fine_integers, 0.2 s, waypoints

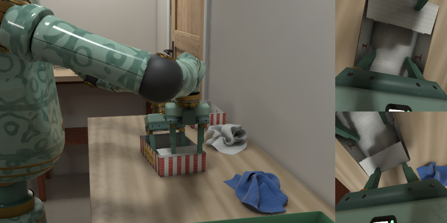R 462 -97 72, 0 -1 -100, 99 -16 0, 59. L 444 15 17, 3 -43 -90, -100 -6 0, 80. Base. Camera 144 -1097 443, 25 94 -25, 97 -25 1
46181,-9678,7204,23905,20286,-83,5935,44366,1535,1672,20418,-19189,4622,7982,0,0,0

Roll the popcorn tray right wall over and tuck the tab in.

46204,-9296,5992,23825,17542,2328,6235,44337,1421,947,20463,-19257,4557,7984,17,18,-1
